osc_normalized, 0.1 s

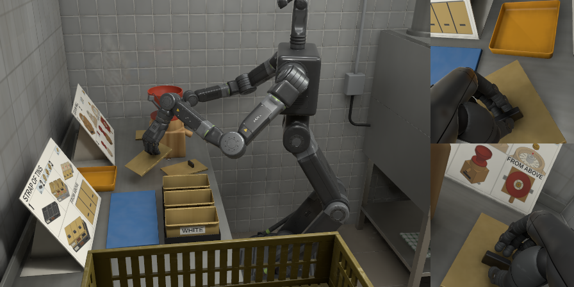R 640 -173 30, 26 28 -92, 92 21 33, 22, tips 15 28 124, 21 65 125, 4 65 125, -12 66 121, -27 68 110. L 557 261 125, 3 -34 -94, -59 -77 26, 5, tips 15 -36 124, 21 -56 126, 4 -57 125, -12 -51 122, -28 -52 109. Base. Camera 90 1901 900, 12 -91 -41, -99 -13 1

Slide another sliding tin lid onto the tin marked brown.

[-0.001, 0.001, -0.003, 0.000, 0.000, 0.000, 0.73, 0.000, 0.000, 0.000, 0.000, 0.000, 0.000, 0.000, 0.000, 0.000, 0.000, 0.000, 0.000, 0.000, -0.006, 0.000, 0.000, 0.000, 0.000, 0.000, 0.000, 0.000, 1.00, 0.000, 0.000, 0.000, 0.000, 0.000, 0.000, 0.000, 0.000, 0.000, 0.000, 0.000, 0.000, 0.000, 0.000, 0.000, 0.000, 0.000, 0.000]
